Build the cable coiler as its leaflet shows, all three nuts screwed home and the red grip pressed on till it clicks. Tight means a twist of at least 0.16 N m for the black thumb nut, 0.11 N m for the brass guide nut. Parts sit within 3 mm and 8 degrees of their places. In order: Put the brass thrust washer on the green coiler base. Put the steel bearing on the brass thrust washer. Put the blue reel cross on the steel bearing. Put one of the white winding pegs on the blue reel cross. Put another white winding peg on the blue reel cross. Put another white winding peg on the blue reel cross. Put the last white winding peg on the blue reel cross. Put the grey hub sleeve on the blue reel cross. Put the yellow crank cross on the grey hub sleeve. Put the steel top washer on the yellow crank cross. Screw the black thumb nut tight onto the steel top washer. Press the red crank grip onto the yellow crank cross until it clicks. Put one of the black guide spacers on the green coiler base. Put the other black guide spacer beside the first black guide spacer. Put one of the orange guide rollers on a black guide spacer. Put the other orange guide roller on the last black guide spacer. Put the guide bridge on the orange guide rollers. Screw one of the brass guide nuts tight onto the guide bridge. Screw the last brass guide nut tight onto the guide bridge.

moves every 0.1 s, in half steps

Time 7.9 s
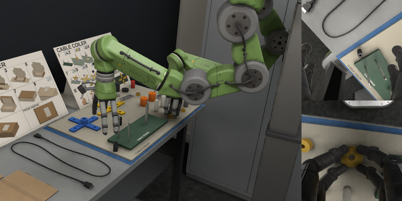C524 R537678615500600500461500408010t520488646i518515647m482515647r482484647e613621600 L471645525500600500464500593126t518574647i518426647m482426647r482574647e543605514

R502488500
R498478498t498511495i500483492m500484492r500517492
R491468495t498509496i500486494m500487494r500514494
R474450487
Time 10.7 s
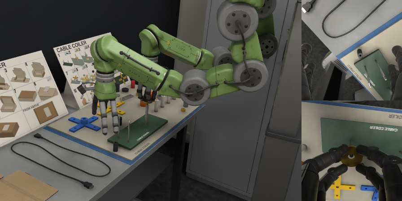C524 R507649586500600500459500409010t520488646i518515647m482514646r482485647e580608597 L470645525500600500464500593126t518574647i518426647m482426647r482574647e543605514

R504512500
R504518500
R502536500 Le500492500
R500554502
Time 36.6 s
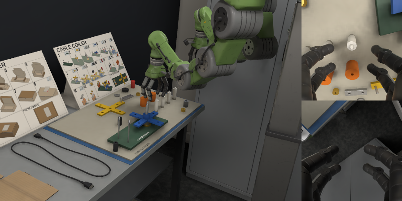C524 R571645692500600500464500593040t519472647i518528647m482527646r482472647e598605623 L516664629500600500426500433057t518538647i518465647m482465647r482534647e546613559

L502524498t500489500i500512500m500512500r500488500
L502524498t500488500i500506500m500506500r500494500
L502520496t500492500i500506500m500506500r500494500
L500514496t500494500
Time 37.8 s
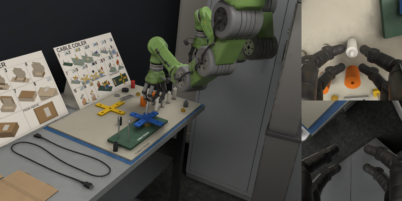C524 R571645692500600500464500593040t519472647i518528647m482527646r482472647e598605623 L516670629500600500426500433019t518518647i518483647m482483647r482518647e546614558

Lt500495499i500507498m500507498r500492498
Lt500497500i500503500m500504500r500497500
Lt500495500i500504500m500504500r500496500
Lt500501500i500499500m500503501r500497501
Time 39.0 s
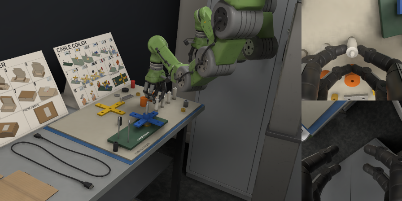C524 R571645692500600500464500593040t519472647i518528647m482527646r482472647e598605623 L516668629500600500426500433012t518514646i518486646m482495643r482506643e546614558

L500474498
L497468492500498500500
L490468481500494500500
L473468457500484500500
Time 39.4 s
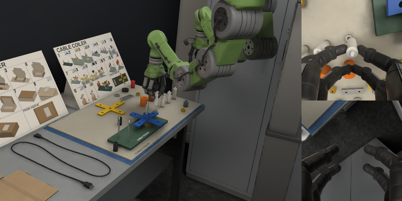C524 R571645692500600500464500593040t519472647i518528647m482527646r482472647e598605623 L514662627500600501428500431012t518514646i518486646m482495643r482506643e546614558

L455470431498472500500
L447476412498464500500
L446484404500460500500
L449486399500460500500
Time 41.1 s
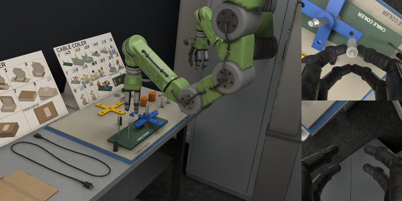C524 R571645692500600500464500593040t519472647i518528647m482527646r482472647e598605623 L492656574500600500494500400012t518514646i518486646m482495643r482506644e547621528

L514502498
L526506497e517504490
L520510498e515504490
L508510499e505502495
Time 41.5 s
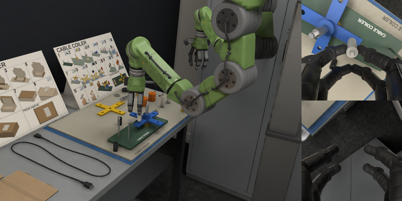C524 R571645692500600500464500593040t519472647i518528647m482527646r482472647e598605623 L496658574500600500494500400012t518514646i518486646m482495643r482506644e549622526

L502510498e502502498
L500510498e502502498
L500510498e502502496
L502510498e502502496
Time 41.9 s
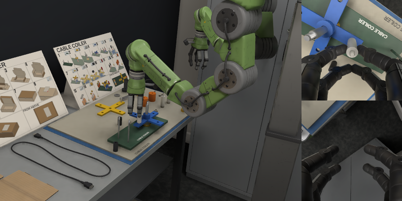C524 R570645692500600500464500593040t519472647i518528647m482527646r482472647e598605623 L496660574500600500494500400012t518514646i518486646m482495643r482506644e550622526

L502508498e502500496
Le503496496
hold
hold
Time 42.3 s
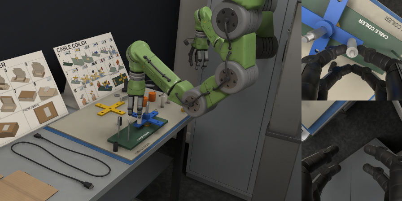C524 R571645692500600500464500593040t519472647i518528647m482527646r482472647e598605623 L496661574500600500494500400012t518514646i518486646m482495643r482506644e550622525

R495500495500494500500t500504500i500497500m500498501r500503500 Lt500490496i500514494m500507497r500493497
R487500490500484500500t500503499i500496499m500498500 Lt500497499i500505498m500503499r500498499
R476504483500470500500t500508498i500489497m500490498r500511498 Lt500501500i500499500m500499500r500501500
R465506478500456500500t500503500i500497500m500497500r500503500 Lt500501500i500499500m500499500r500501500
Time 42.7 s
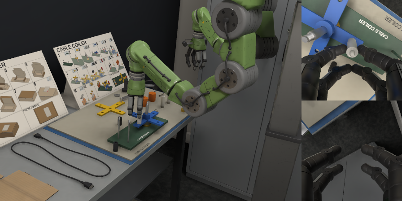C524 R566646690500600500448500586027t519478646i518521645m482522646r482479646e597605622 L496661574500600500494500400016t518516647i518484647m482493644r482508644e550622526

R450510468500438500500t500506499i500493498m500492498r500507498 L502500496t500502500i500498500m500498500r500502500
R439514459500424500500t500499501i500503501m500502501r500498501 L500498496t500502500i500498500m500498500r500502500
R438516455500420500500 L500490498t500505500i500495500m500492501r500508501
R440514451500418502500 L500476496500498502500t500506500i500494500m500488502r500511502
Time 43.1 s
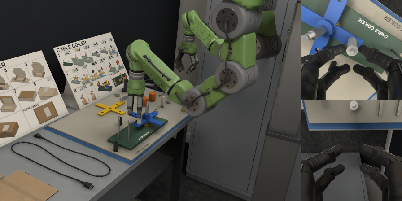C524 R553649681500600500410500544028t519478647i518522646m482522646r482478646e595605619 L496660574500600500494500400023t518520647i518481647m482489644r482512644e550621526

R443514448500418502500 L495456491500496502500m500488502r500511502
R445514446500420500500r500499500 L487440479500492500500r500508502
R447512444500420500500 L466444452500482500500m500495501
R449514442500418502500 L445456426500474500500
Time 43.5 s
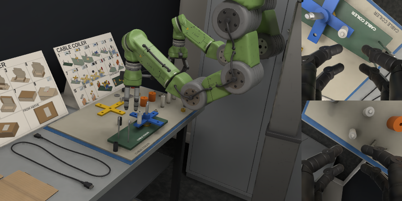C524 R541653670501600500401501483029t519478647i518523646m482523647r482477647e593605616 L490648567499600500505500400030t518523647i518477647m482479646r482522647e548615525

R452514439500418502500 L438472409500468498500
R454514439500418500500 L440486403500466500500r500501500
R458514437498418500500 L447494398500466500500
R462516434498420500500 L455498395498466500500m500499500
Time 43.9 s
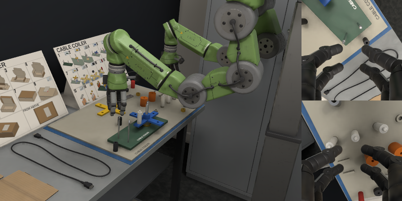C524 R531656656501600500431501428029t519478647i518523646m482523647r482477647e592605612 L477645545501600501530501405030t518523647i518477647m482478646r482522647e544611520

R464514434500420502500 L463498392498466500500
R468514435500420502500 L469498391498466502500
R475512441498430500500 L478498402498470502500
R480510450498442500500 L486498419498476500500
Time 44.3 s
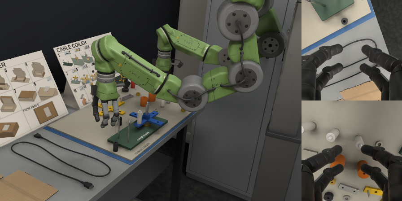C524 R524659643501600500480500402029t519478647i518523646m482523647r482477647e592606609 L471645523500600501552501414030t518523647i518477647m482477646r482523647e542611514

R488506467500460502500 L491498447498484500500
R494504481500476502500 L496498468498490500500
L500500486
R502500498498498500500
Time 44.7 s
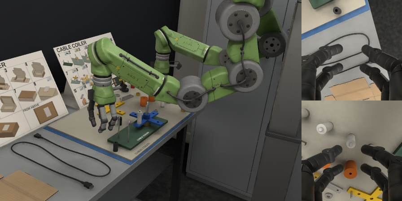C524 R522660639500600501496501400029t519478647i518523646m482523647r482477647e592606608 L470646517501600501557500418030t518523647i518477647m482477646r482523647e541610512

Le516464500
hold
L502498500
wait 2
R504500502 Le516462498
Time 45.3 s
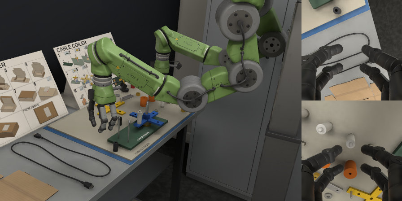C524 R522660639500600500496500400029t519478647i518523646m482523647r482477647e592606608 L470645517500600500557500418030t518523647i518477647m482477646r482523647e541610512

Le516462498
Le516462498
Le516462498
Le516462498
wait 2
R502510500
R502524502
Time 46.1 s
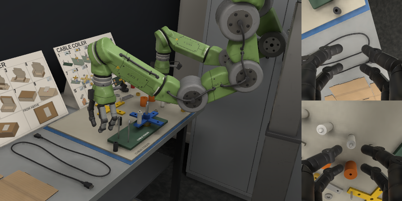C524 R522661639500600500496500400029t519478647i518523646m482523647r482477647e592606608 L470645517500600500557500418030t518523647i518477647m482477646r482523647e541610512

R502534502
R502538500
R502530500
R502518500
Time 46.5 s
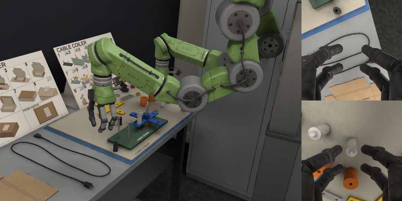C524 R522669639500600500496500400029t519478647i518523646m482523647r482477647e593609608 L469645517500600500557500418030t518523647i518477647m482477646r482523647e541610512

hold
R502502500
hold
hold
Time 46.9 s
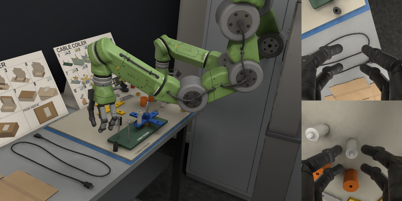C524 R522670639500600500496500400029t519478647i518523646m482523647r482477647e593610608 L470645517500600500557500418030t518523647i518477647m482477646r482523647e541610512

Rt500503500i500498500m500497500r500503500
Rt500509500i500493500m500492500r500508500
Rt500511500i500489500m500488500r500511500
Rt500505500i500490500m500495500r500505500
Rt500501500i500499500m500495500r500505500
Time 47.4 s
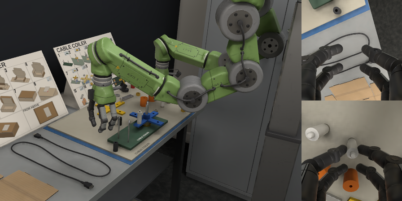C524 R522670639500600500496500400015t519486647i518516647m482514647r482486647e593610608 L470645517500600500557500418030t518523647i518477647m482477646r482523647e541610512

Rt500505498i500496498m500496498r500504498
Rt500511495i500490495m500489495r500511495
Rt500514494i500482493m500484493r500516493
Ri500482492m500487494r500513494
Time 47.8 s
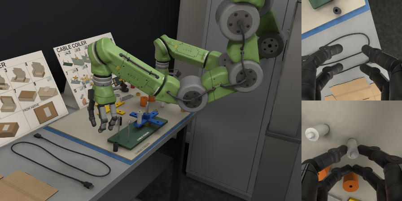C524 R522670639500600500496500400013t519487646i518516646m482506643r482494643e593610608 L470645517500600500557500418030t518523647i518477647m482477646r482523647e541610512

Rt500513495i500481493
hold
hold
R502492500
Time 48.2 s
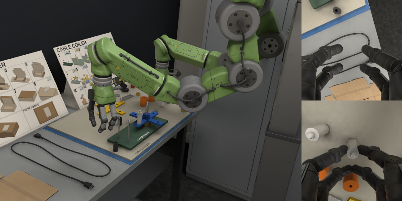C524 R522670639500600500496500400012t519488647i518516646m482506643r482494643e593610608 L470645517500600500557500418030t518523647i518477647m482477646r482523647e541610512

R502486500
R502478500
R502472500500498500500
R499470494500496500500
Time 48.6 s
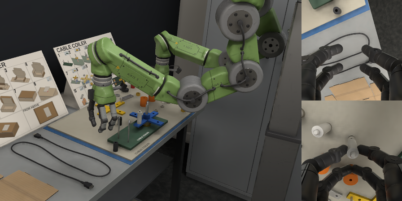C524 R522665639500600500497500400012t519488647i518516646m482506643r482494643e593608608 L470645517500600500557500418030t518523647i518477647m482477646r482523647e541610512

R496468484500490500500
R487464459500474500500
R478460436500456500500
R476464420500446500500
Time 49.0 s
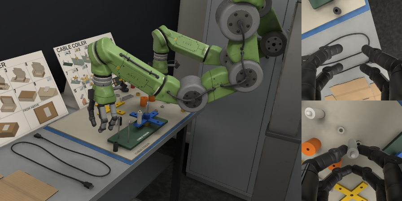C524 R518657629499600501521501402012t519488647i518516646m482506643r482494643e592605606 L470645517500600500557500418030t518523647i518477647m482477646r482523647e541610512

R479468412500442500500
R483470407500440500500
R487472409498440500500e490494487
R493472408498442498500e490500485
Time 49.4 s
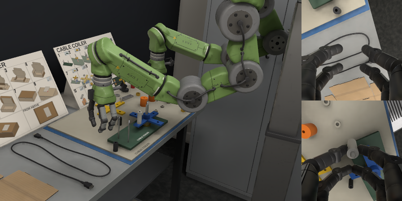C524 R515651609500600501562501422012t519488647i518516647m482506643r482494643e591602603 L470645517500600500557500418030t518523647i518477647m482477646r482523647e541610512

R499472407498442498500e490498485
R503476407498440500500e494496485
R509484406498440500500e498494484
R515502408498440500500e502500484
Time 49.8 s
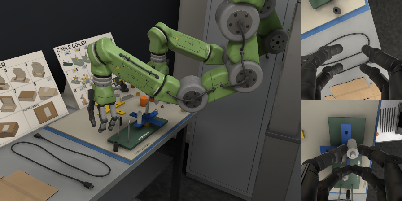C524 R515647588500600501590501457012t519488647i518516647m482506643r482494643e590601599 L469645517500600500557500418030t518523647i518477647m482477646r482523647e541610513

R517522411498442500500
R517534425498452500500
R517538443498464500500
R514532464498476500500
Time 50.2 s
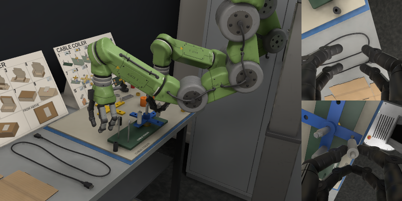C524 R519654573500600501599500490012t519488647i518516647m482506643r482494643e591604596 L469645517500600500557500418030t518523647i518477647m482477646r482523647e541610512

R510520481498486500500
R505510493
hold
hold
hold
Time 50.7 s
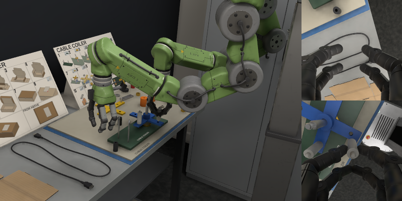C524 R519656571500600500600500494012t519488647i518516647m482506643r482494643e591605596 L469645517500600500557500418030t518523647i518477647m482477646r482523647e541610513

hold
hold
R502502514
R501506526
R502510520
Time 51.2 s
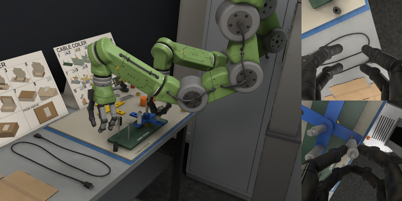C524 R519657574500600500600500494012t519488647i518516647m482506643r482494643e592605597 L469645517500600500557500418030t518523647i518477647m482477646r482523647e541610512

R503510506
R504510500
R504510500
R502510502
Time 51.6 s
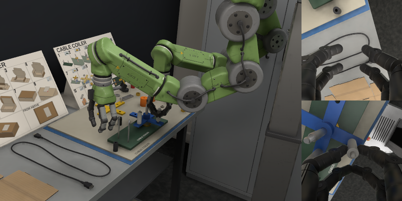C524 R519659574500600500600500494012t519488647i518516647m482506643r482494643e592607597 L469645517500600500557500418030t518523647i518477647m482477646r482523647e541610512

R502510502
R502508500t499512495i500481492
R502504500
hold
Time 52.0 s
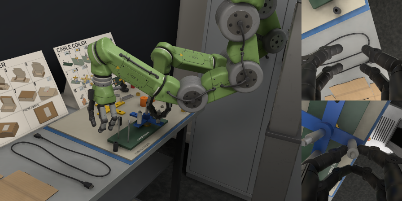C524 R519661574500600500600500494012t518487647i518516646m482506643r482494643e592607597 L469645517500600500557500418030t518523647i518477647m482477646r482523647e541610512

hold
Rt500509496i500485494m500493497r500507497
Rt500503499i500495498m500498499r500502499
Rt500499500i500501500m500501500r500499500
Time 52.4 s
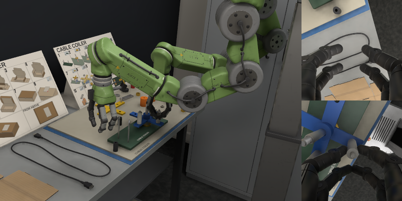C524 R519661574500600500600500494014t518487647i518516647m482506644r482494644e592607597 L469645517500600500557500418030t518523647i518477647m482477646r482523647e541610512

Rt500499500m500501500r500499500
Rt500498500i500502500m500502500r500498500
R502498502t500498500i500502500m500502500r500498500
R502488502t500494500i500505500m500507501r500493501
